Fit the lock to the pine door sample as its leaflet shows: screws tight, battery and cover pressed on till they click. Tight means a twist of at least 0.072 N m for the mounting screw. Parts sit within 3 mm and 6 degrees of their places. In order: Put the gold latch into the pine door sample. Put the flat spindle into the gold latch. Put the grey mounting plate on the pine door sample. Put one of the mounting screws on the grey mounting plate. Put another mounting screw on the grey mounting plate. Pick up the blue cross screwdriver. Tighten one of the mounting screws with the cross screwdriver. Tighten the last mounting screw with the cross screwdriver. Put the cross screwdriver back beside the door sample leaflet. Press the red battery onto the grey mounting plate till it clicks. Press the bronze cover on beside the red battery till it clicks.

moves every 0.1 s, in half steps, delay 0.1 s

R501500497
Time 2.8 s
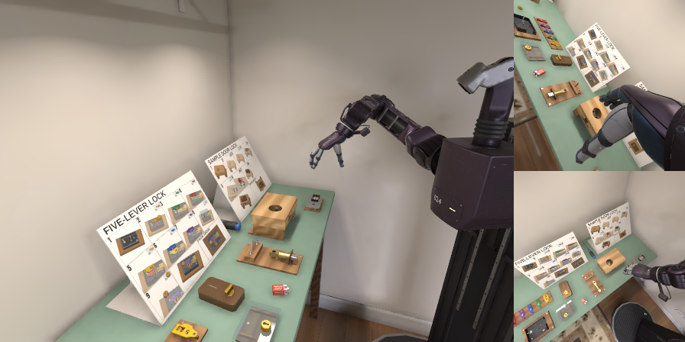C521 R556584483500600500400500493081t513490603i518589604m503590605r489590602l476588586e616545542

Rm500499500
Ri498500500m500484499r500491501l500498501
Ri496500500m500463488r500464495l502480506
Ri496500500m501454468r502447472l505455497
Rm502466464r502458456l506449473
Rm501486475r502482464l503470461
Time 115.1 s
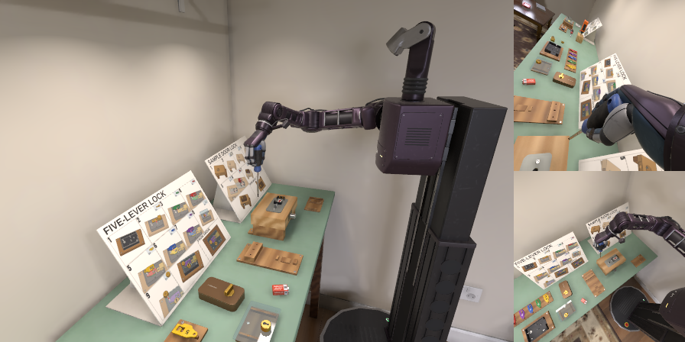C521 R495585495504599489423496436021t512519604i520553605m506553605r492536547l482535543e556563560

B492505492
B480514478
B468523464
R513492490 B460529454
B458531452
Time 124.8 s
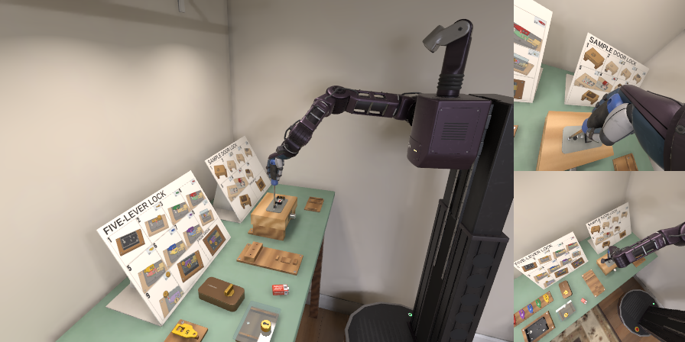C521 R511600498491599495443498582021t512519604i520553605m506553605r492536547l482535543e572535530

hold
R503492497502490499500e505472496
R501486497500472500500e506462508
R499488498500434500500
R499494498499398498500
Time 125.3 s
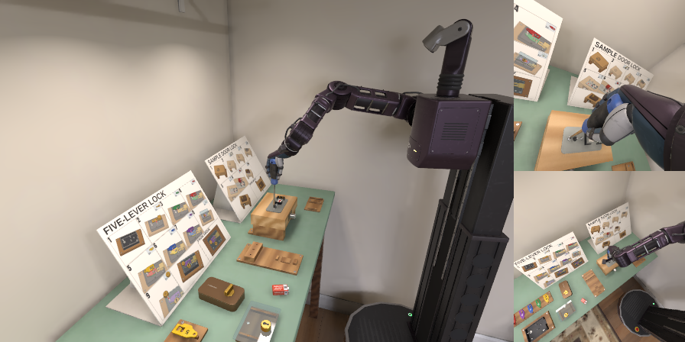C521 R511599498492600494425498566021t512519604i520553605m506553605r492536547l482535543e573530534

R500496500500380500500
R500496500498378501500
R501496497498396501500
R501496497498414501500e515506539
R500496496498424501500
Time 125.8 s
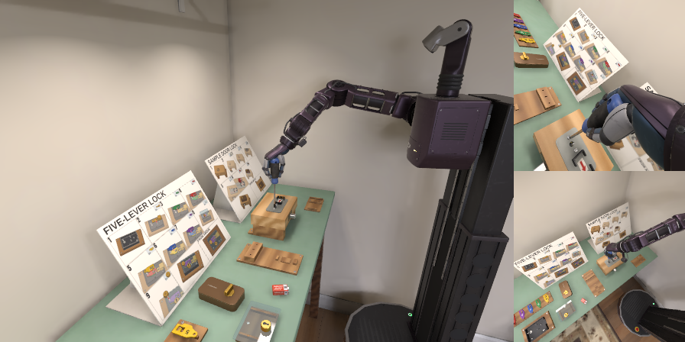C521 R511598498502600491403500477021t512519604i520553605m506553605r492536547l482535543e578532553

R498496494499426503500
R498498496498426501500e499578518
R499498498500428500500
R501502497498438501500
R502508495499474503500e500560496
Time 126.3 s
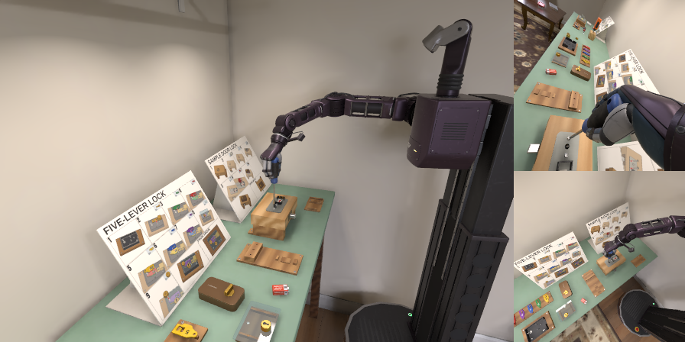C521 R511598498507599492435499424021t512519604i520553605m506553605r492536547l482535543e577546554

R503514497501514502500e507538510
R503510503503552501500
R503508503502572499500
R503508501500584500500t500518495i499492498
R504508498502590499500e495486493
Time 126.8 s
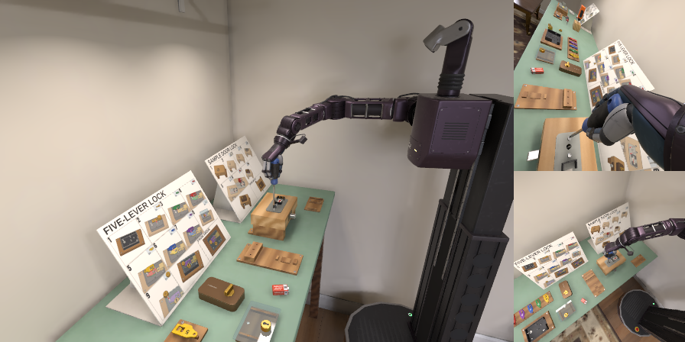C521 R511599498503599490409498458021t512520604i520553605m506553605r492536547l482535543e579546558

R504508498502594499500e488498477
R504508498502604499500e479500457
R504508498502616499500
R505510496502624499500
R505510496504626498500
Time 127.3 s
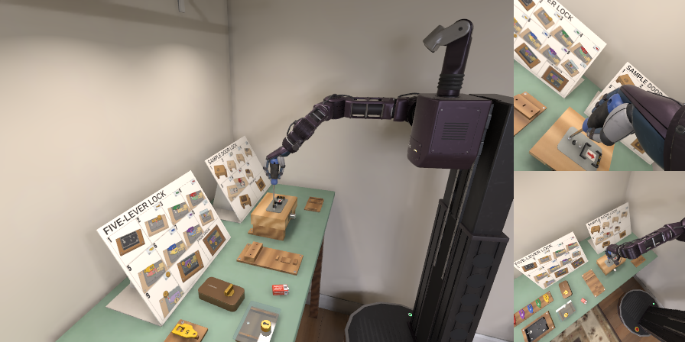C521 R511599498493599491414499551021t511520604i520553605m506553605r492536547l482535543e574546545

R505502496504586498500e485400380
R500492500503528501500t501516496i498491497e501424441
R499490503500464500500
R498492505499414498500
R502496504499386498500e522508606
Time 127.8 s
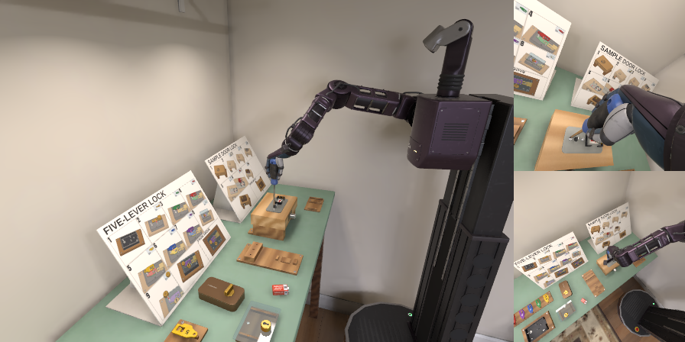C521 R511599498494600493418499558021t511519604i520553605m505553605r492536547l482535543e573530537

R502496499500374500500
R499496498499386503500
R499496498499404503500
R501496497499420503500
R500496496498422501500
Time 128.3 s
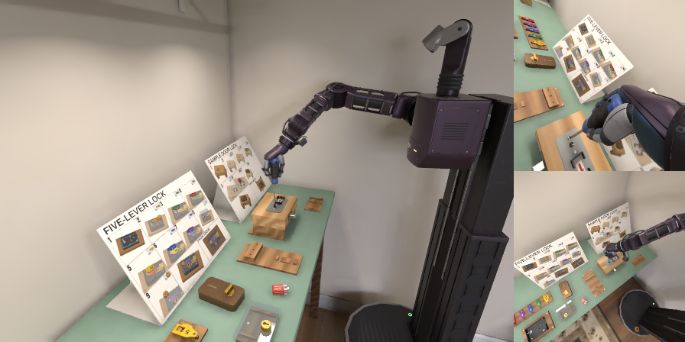C521 R511599498502600491405499468021t511519604i520553605m505553605r492536547l482535543e578535555

R498496496498424501500
R498498496498424501500
R501500497499432503500
R503508497499466503500e499558494
R503514497501510502500
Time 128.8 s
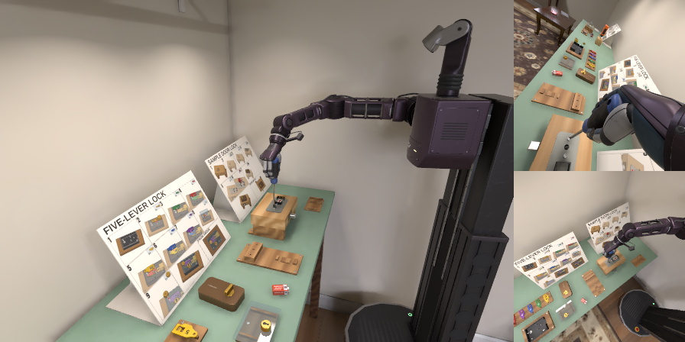C521 R511599497507599492437498422021t511519604i520553605m505553605r492536547l482535543e577549555

R503510501502550499500
R504508500502572499500
R504508500502582499500
R504508498502592499500
R504508498502602499500
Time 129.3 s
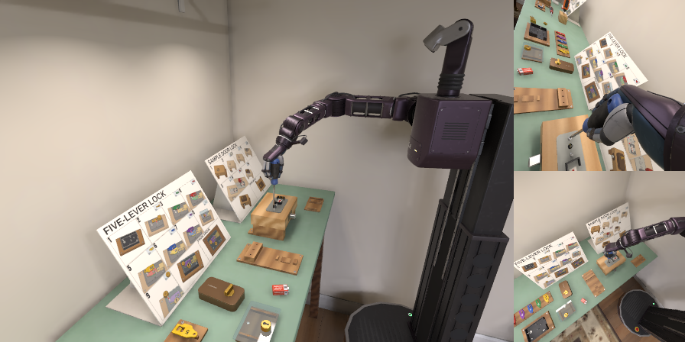C521 R511599498502599490404499472021t511520604i520553605m505553605r492536547l482535543e578543557

R504508498502612499500e479526457
R504510498502618499500e474508429
R506510498502624499500e469456393
R503504497504624500500e471434362
R503496497503584501500e488442396
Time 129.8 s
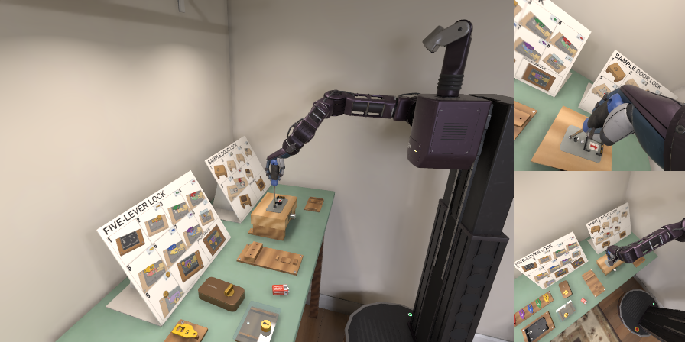C521 R511600498493599493428499570021t511520604i520553605m505553605r492536547l482535543e572537536

R501488497503524501500e501456456
R499486503500458500500e510460524
R502490504500408500500e517480580
R502494504500382500500e523504608
R500498500500376500500
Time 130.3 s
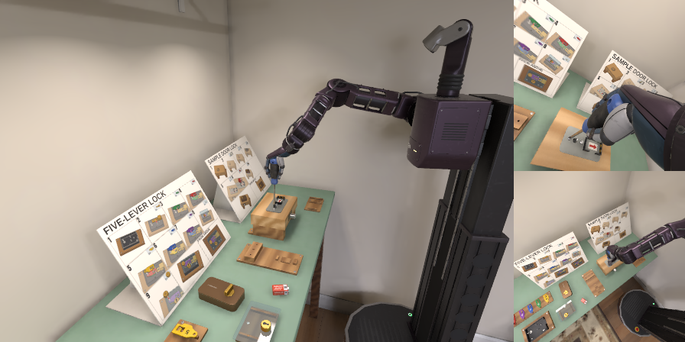C521 R511598498496600492407499536021t511520604i520553605m505553605r492536547l482535543e575531543

R499498498498388501500e522510571
R501498497498408501500
R501496497498420501500
R500496496498424501500
R498496496499426503500
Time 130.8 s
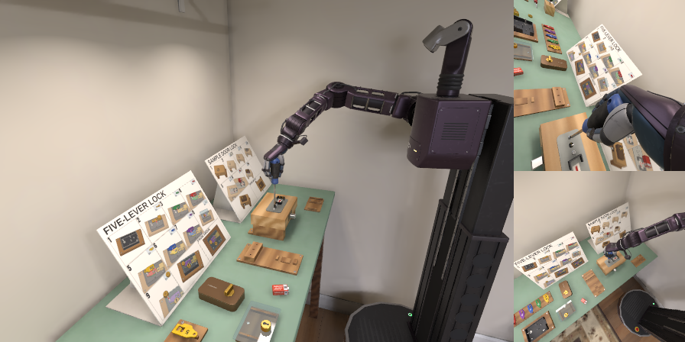C521 R511598497504600491411500455021t511520604i520553605m505553605r492536547l482535543e578536555

R499498498499426503500
R501498497498430501500t502518495i499492498
R503500497498454501500e494568485
hold
R502500499501496502500
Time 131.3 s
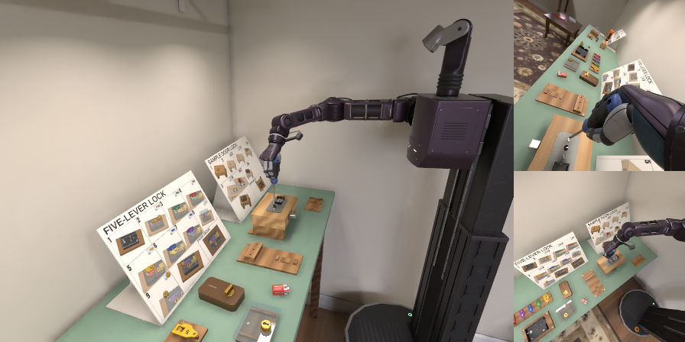C521 R511599497508599492440498420021t512520604i520553605m505553605r492536547l482535543e577551554

hold
hold
R501508497503512497500
R501514497505526496500
R502510499503550497500
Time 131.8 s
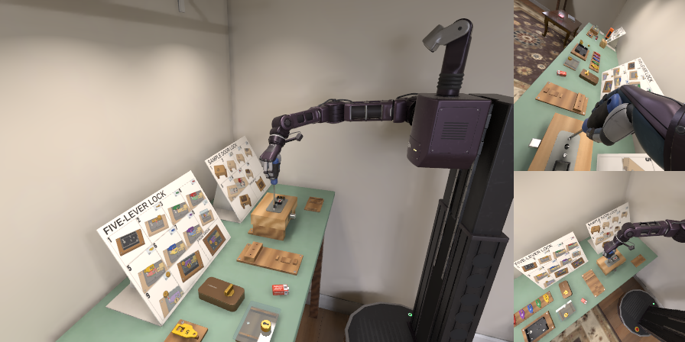C521 R511600498508599493434500425021t512520604i520553605m505553605r492536547l482535543e577551554

R503504501502572499500
R504504500502584499500
R506504499500592500500e498490501
R504504498500598500500
R504504498500606500500e483498461
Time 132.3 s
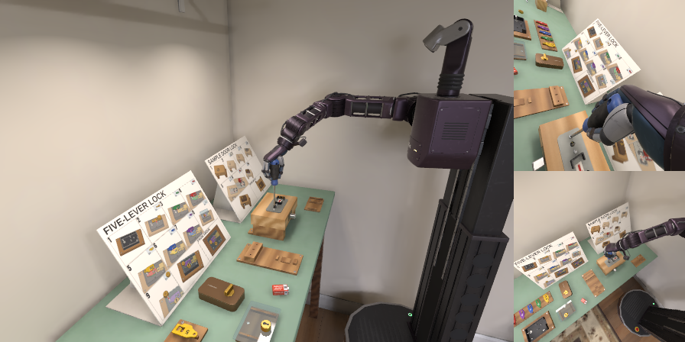C521 R511600498502599489400501491021t512520604i520553605m505553605r492536547l482535543e578545556

R505504496501614497500e474472429
R506504493501622497500e467450394
R507504495503626497500e474436370
R505498496502588499500e486442393
R503488497502530499500
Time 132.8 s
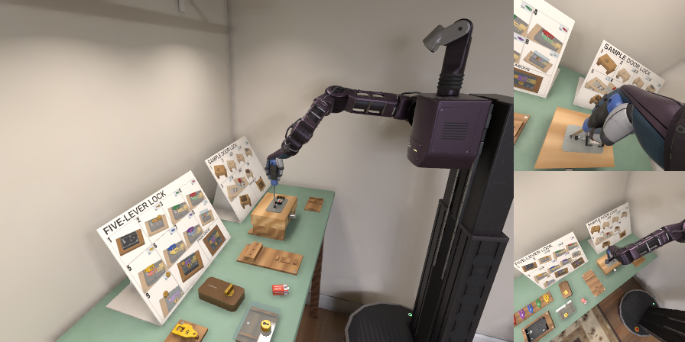C521 R511600498492599492437501578021t511520604i520553605m505554605r492536547l482535543e572533532

R502488499502464499500
R501492502499412498500
R503496501499382498500e522512606
R502496499497376499500
R499498498498384501500
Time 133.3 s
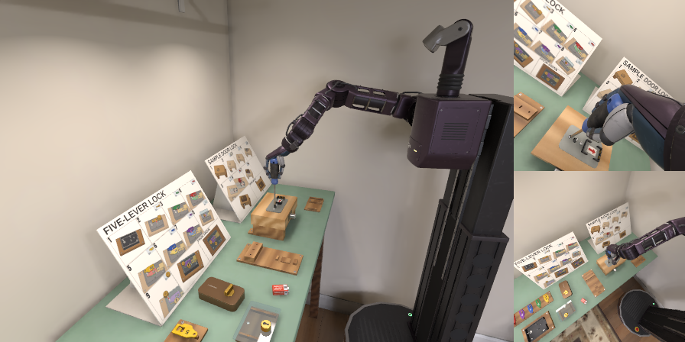C521 R511599498500599490401502517021t512520604i520553605m505553605r492536547l482535543e576533548

R498496496499402503500
R499496494498412501500
R499496494498418501500
R498498496498420501500
R500498496498420501500
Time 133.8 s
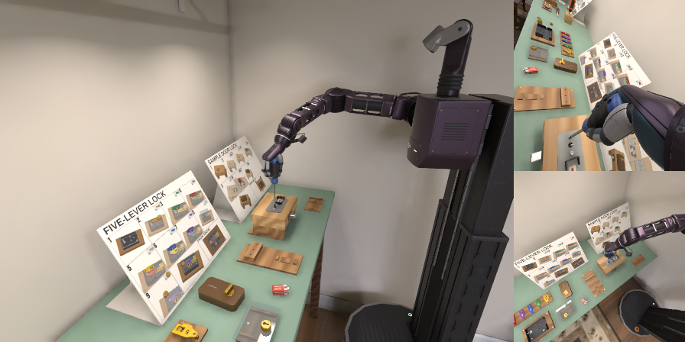C521 R511598498507599492419501441021t512520604i520553605m505553605r492536547l482535543e578542555

R502502495498438501500e491572480
R503512497501478502500
R503516501503524501500
R503506501500560500500
R504504500500578500500
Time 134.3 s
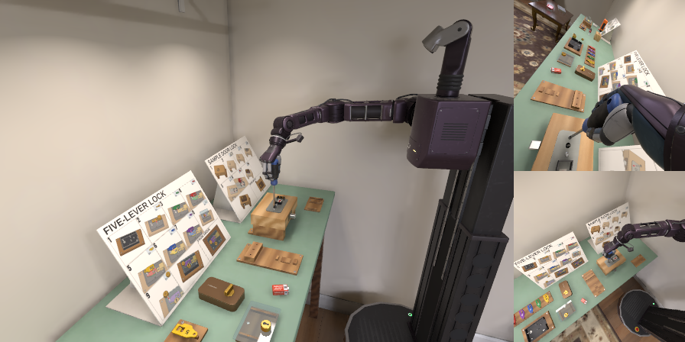C521 R511600498507599492423501436021t512520604i520553605m505553605r492536547l482535543e578549556

R506504499502588499500
R504504498502596499500
R503504497500604500500
R506504498500614500500
R507504495502622499500e472490420
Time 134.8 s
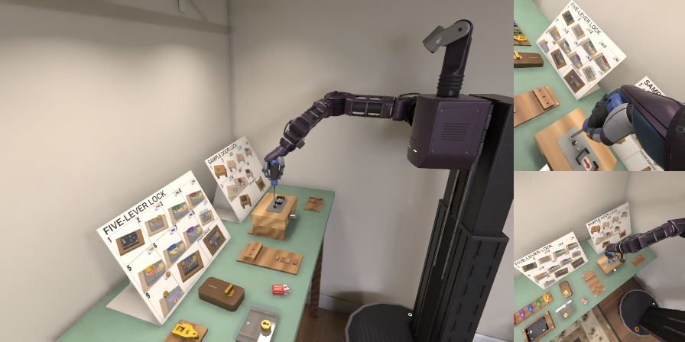C521 R511600498499599489402501520021t511520604i520553605m505553605r492536547l482535543e576543551

R507506495501624497500e469460387
R505502496502612499500e478444379
R503494497502560499500e492450421
R501488497502498499500e505456481
R500488500500436500500e512472549
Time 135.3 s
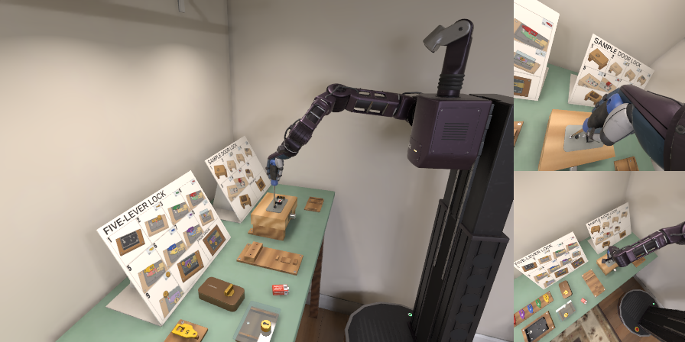C521 R511599498492599493435501576021t511520604i520554605m505554605r492536547l482535543e572532532

R503492501499396498500e519500594
R503496501499378498500e524518605
R500498500500376500500
R498496496498394501500
R498496496498410501500
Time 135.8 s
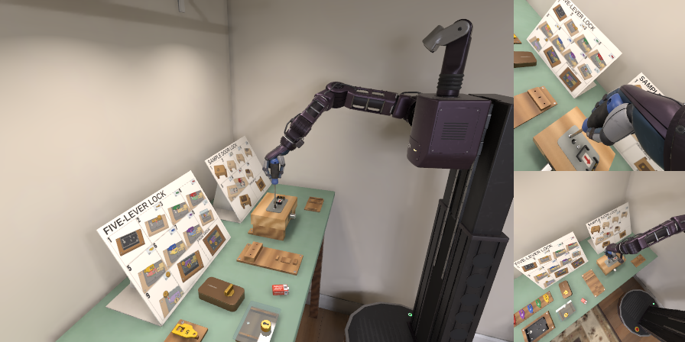C521 R511599498503599490401502489021t512520604i520553605m505553605r492536547l482535543e577534552

R498498496498416501500
R498498496498418501500
R500498496498420501500
R500498496498424501500
R502506495499458503500e496568486
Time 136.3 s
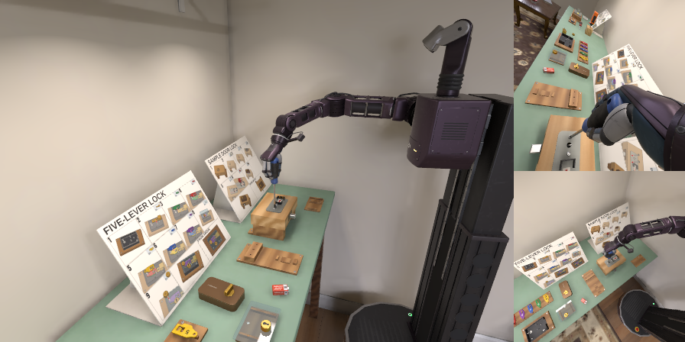C521 R511598498509599494433501426021t512520604i520553605m505553605r492536547l482535543e577547554

R503514497499500503500
R503512501501544502500
R503510503502574499500
R504510500502588499500e507484517
R504510500502594499500
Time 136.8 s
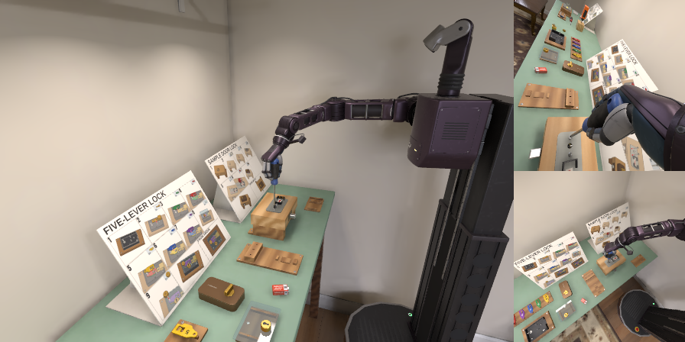C521 R511599498505599491410501456021t512520604i520554605m506553605r492536547l482535543e579549557

R502510499502600499500t500516496i498490497
R504510498502606499500
R506510498501616497500e471478432
R507510495501622497500
R506510498504626498500
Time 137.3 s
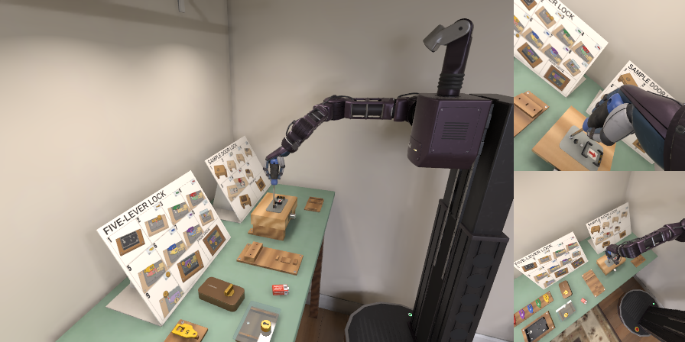C521 R511600498496599489414502551021t511520604i520554605m505554605r492536547l482535543e574546545

R503498497503586501500e482408388
R501490497503530501500e500424444
R500486500500466500500e509456516
R501490502499414498500e517476571
R502496504499384498500e522506602
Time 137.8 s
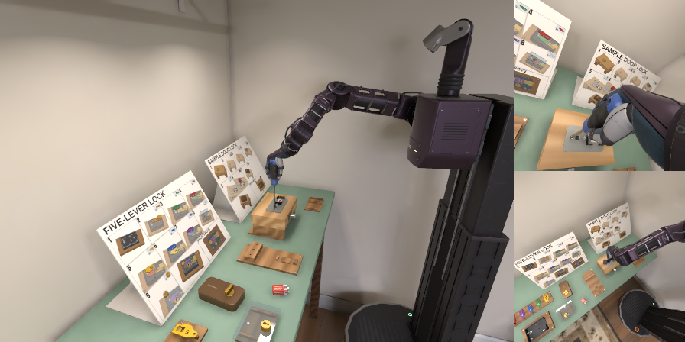C521 R511599497495599491418501558021t511520604i519553605m505553605r492536547l482535543e573531537

R501498502500374500500
R500496500499386503500
R499496498499402503500
R498496496498416501500
R498496496498418501500t502517496i499491497m499492497
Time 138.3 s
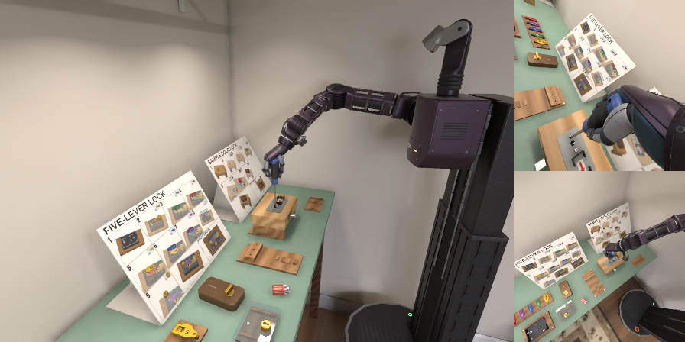C521 R511599498505599491406502467021t511520604i519553605m505553605r492536547l482535543e578537554

R498498496498418501500
R500498496498420501500
R502498495498434501500e493574479
R503500497499464503500
R504502498501488502500
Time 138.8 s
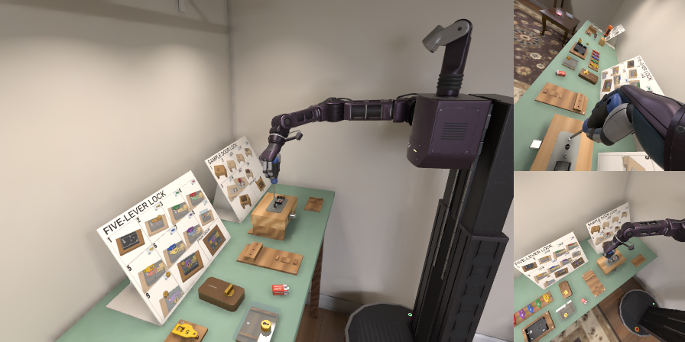C521 R511599497509599494440500420021t511519604i520553605m504553605r492536547l482535543e577552553

hold
hold
R502506499502512499500
R500514500499526498500
R502510499499550498500
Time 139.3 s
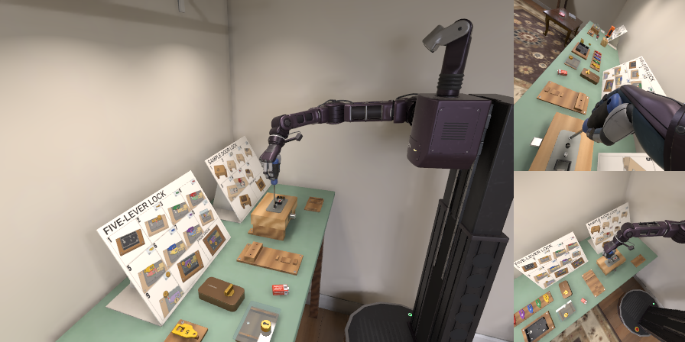C521 R511600497509599493434501425021t511520604i520553605m504553605r492536547l482535543e577552554

R503506501502572499500
R504504500502584499500
R504504500500590500500
R504504498500592500500
R504504498502600499500
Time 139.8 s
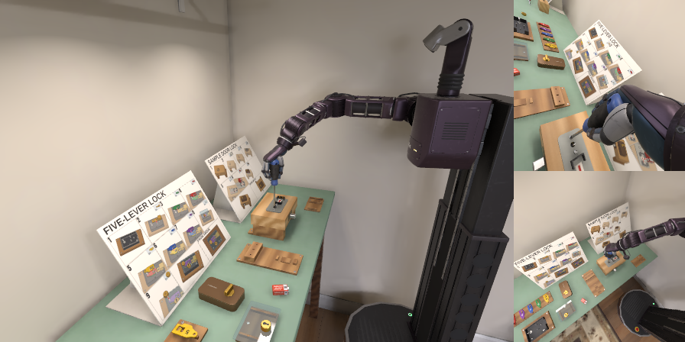C521 R511600498502599489401501488021t511520604i520553605m504553605r492536547l482535543e578544556

R504504498502612499500e476492440
R505506496502622499500e471466408
R507506495501624497500e472446379
R505500496502596499500e483446390
R503492497502540499500e497456442
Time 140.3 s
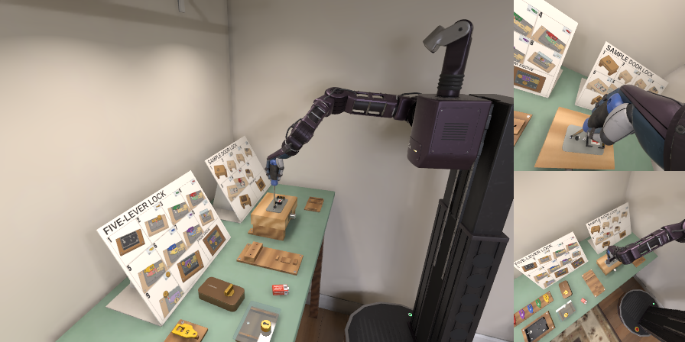C521 R511600498492599491435501576021t511520604i520553605m504553605r492536547l482535543e572535533

R500488500502478499500
R501490502499422498500
R503494501497388499500e522504602
R502496499497376499500
R499498498498384501500
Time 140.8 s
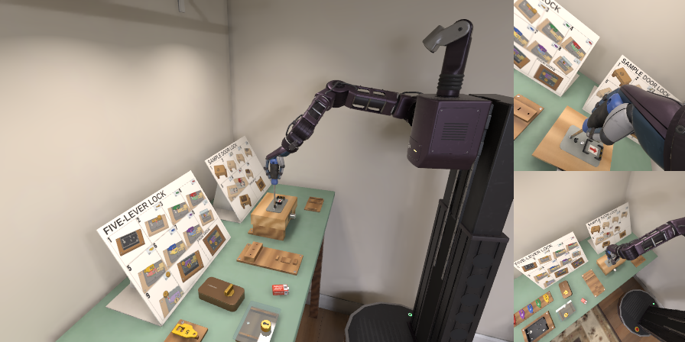C521 R511599498500599489402502520021t512520605i520553605m504553605r492536547l482535543e576532548

R498498496499400503500
R500496496499412503500
R500496496498418501500t500517495i498490496
R498496496498420501500
R500498496498420501500
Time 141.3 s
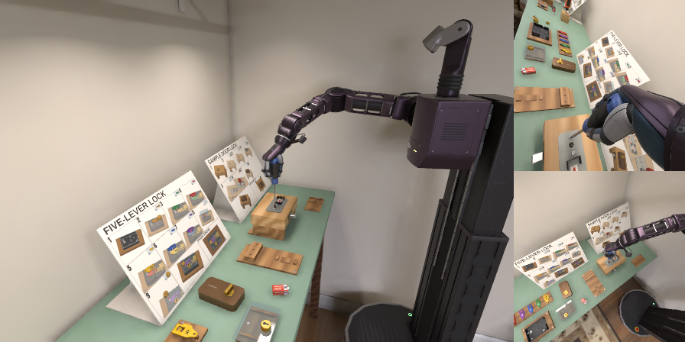C521 R511599498508599491417501444021t511520604i519553605m504553605r492536547l482535543e578542555

R502502495498430501500e493582479
R502510495500470500500
R503516501500514500500
R503508501501552502500
R504506500503576501500
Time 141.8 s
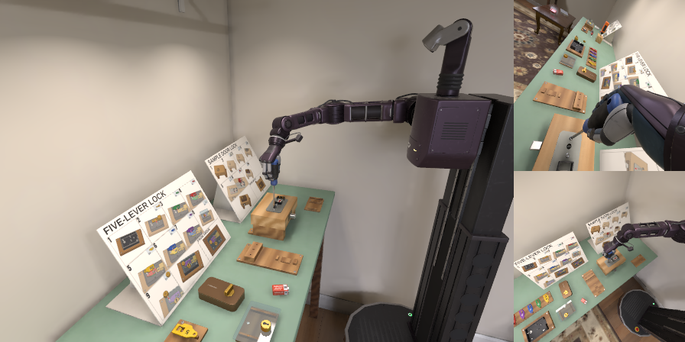C521 R511600498508599492425501434021t511520604i519553605m504553605r492536547l482535543e578551556

R504504498502586499500
R502504499500590500500
R504504498500594500500
R504504498502602499500e482484458
R504504498502614499500e472482429
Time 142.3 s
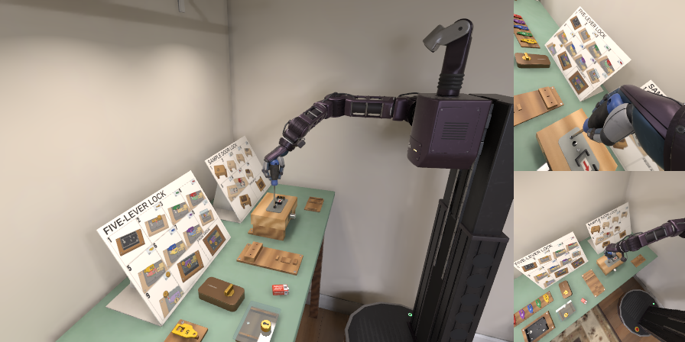C521 R511600498500599488401501510021t510520604i519553605m504553605r492536547l482535543e577544553

R505506496502622499500e471458402
R507506495502626499500e473442372
R506498498503588501500e488442396
R502490499503528501500
R498488501502464499500
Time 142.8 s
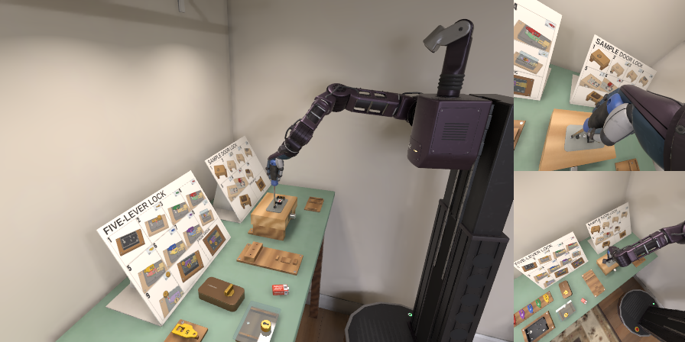C521 R511600498491599492437501578021t510520604i519554605m504554605r492536547l482535543e572532531

R499490503499414498500
R503494501499384498500e522508602
R502496499498374501500
R501498497498386501500
R498498496499402503500
